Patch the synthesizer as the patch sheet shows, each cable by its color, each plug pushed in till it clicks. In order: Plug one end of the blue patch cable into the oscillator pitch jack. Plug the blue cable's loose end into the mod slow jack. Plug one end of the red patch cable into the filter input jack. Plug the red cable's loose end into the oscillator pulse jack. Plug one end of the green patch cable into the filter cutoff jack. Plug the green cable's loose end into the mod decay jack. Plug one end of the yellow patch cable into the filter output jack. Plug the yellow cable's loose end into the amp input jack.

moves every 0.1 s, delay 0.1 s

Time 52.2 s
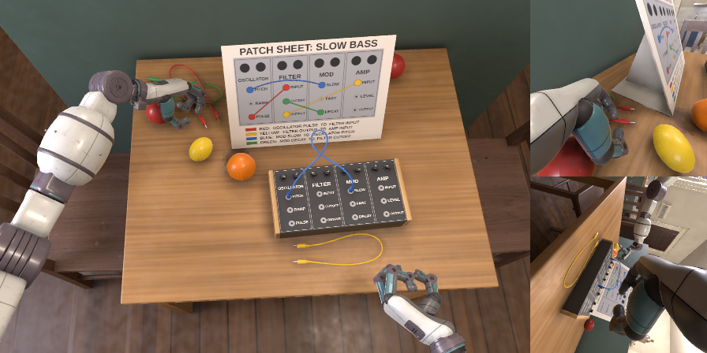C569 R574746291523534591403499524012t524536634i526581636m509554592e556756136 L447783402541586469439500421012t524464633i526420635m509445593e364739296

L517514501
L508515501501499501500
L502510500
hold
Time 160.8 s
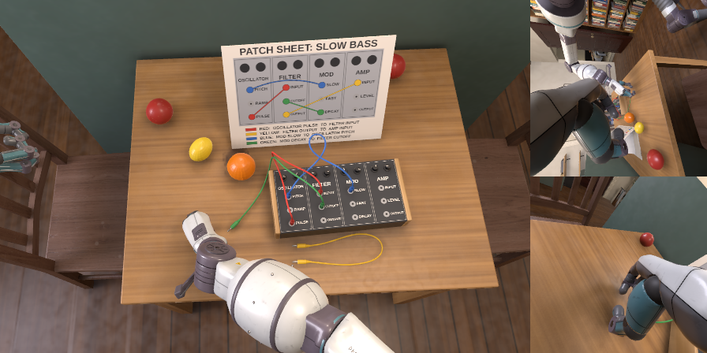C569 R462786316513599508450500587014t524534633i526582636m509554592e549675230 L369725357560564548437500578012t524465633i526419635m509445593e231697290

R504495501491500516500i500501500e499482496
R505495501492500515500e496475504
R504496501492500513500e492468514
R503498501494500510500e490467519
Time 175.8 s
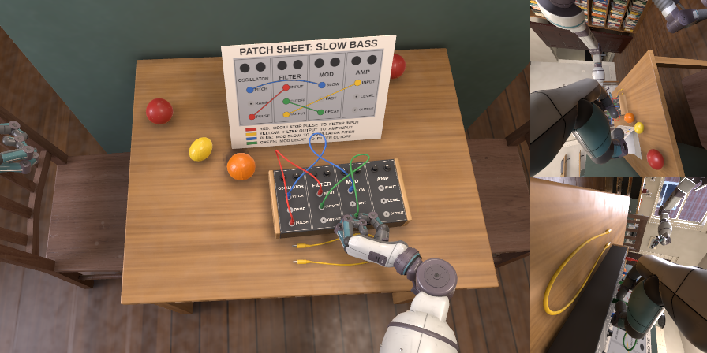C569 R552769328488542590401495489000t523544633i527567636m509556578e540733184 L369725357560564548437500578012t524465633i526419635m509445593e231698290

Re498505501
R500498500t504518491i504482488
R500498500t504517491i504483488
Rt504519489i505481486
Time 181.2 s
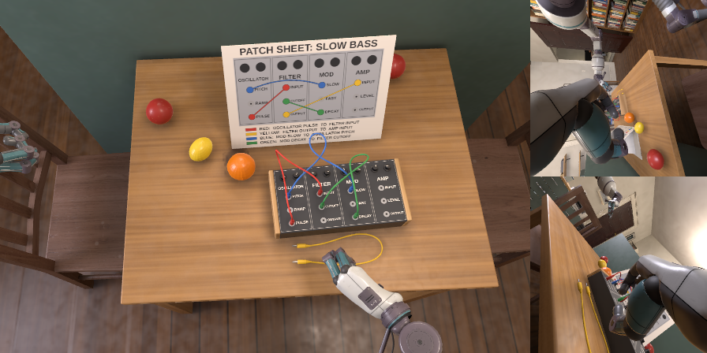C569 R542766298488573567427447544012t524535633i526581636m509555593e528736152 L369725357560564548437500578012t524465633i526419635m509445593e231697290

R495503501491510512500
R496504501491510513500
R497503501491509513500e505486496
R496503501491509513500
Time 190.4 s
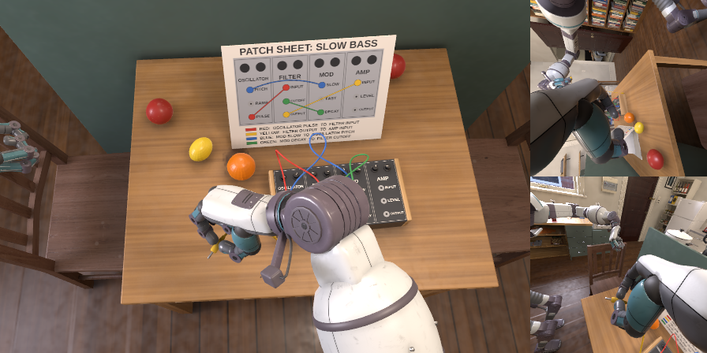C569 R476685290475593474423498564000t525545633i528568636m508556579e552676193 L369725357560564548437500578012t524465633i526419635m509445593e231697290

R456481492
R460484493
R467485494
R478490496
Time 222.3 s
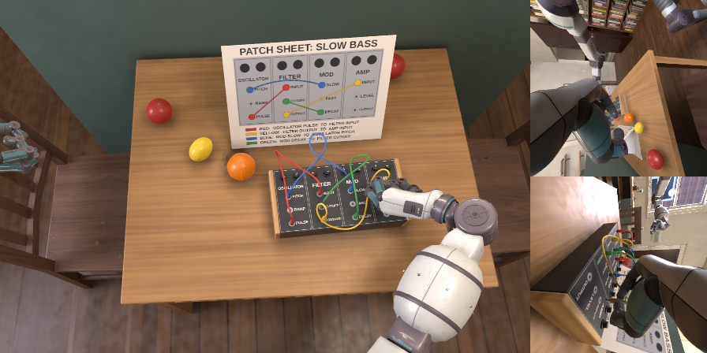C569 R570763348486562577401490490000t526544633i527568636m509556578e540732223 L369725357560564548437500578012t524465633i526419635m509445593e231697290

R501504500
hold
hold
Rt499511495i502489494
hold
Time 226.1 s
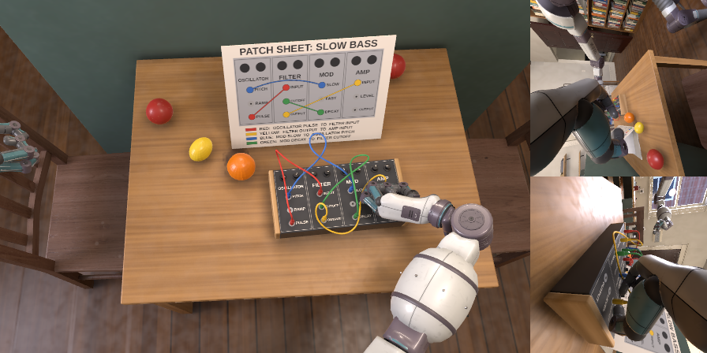C569 R571769347486562577401490490012t524535633i526581635m509554592e539735223 L369725357560564548437500578012t524465633i526419635m509445593e231697290

R503489471e508492468
R503487465
R504484461
R504485459
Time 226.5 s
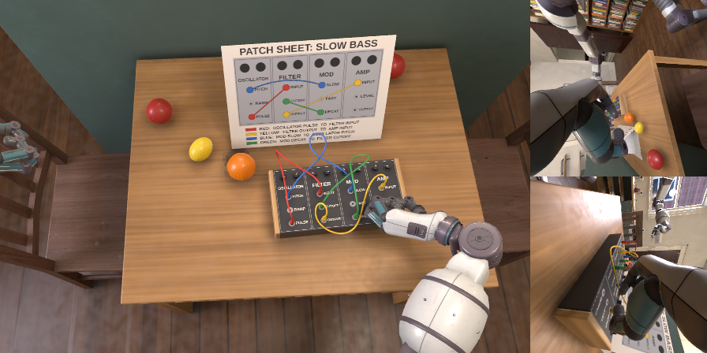C569 R572764334487562577401491490011t524536633i526581635m509554593e542731209 L369725357560564548437500578012t524465633i526419635m509445593e231697290

R504485459e503491462
R503487463e499500470
R502490470
R502495483
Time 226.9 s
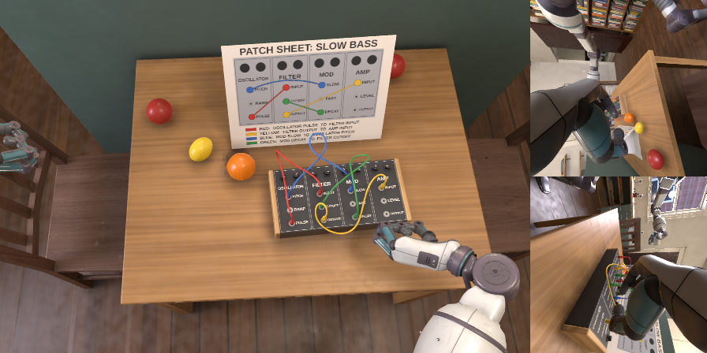C569 R574758317487562577401491491011t524536633i526581635m509554593e543728192 L369725357560564548437500578012t524465633i526419635m509445593e231697290

hold
hold
hold
R500500500
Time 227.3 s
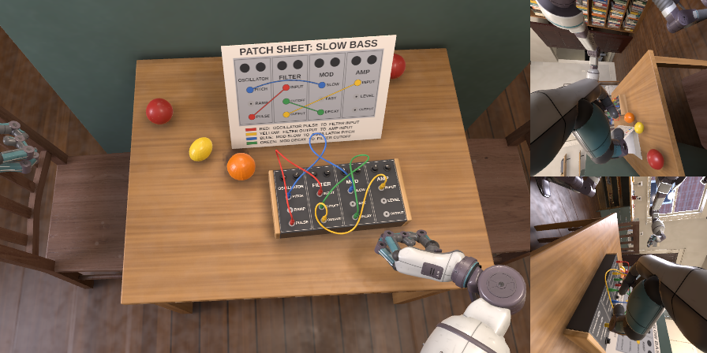C569 R574757313486562577401490490011t524536633i526581635m509554593e543728189 L369725357560564548437500578012t524465633i526419635m509445593e231697290

hold
hold
hold
hold
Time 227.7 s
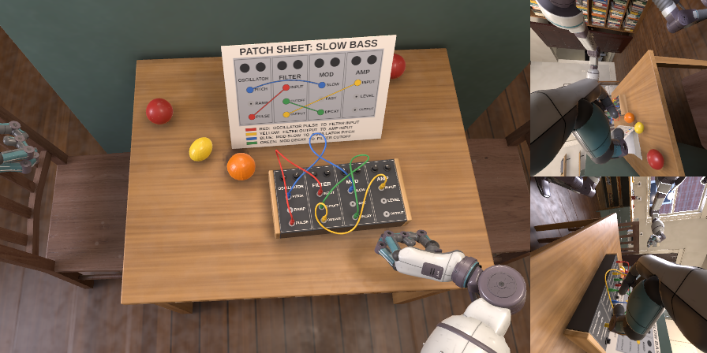C569 R574757313486562577401490490011t524536633i526581635m509554593e543728189 L369725357560564548437500578012t524465633i526419635m509445593e231697290

hold
hold
hold
hold
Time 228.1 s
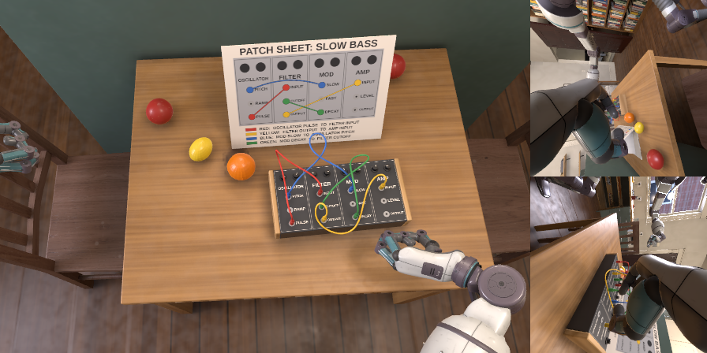C569 R574757313486562577401490490011t524536633i526581635m509554593e543728189 L369725357560564548437500578012t524465633i526419635m509445593e231697290

done
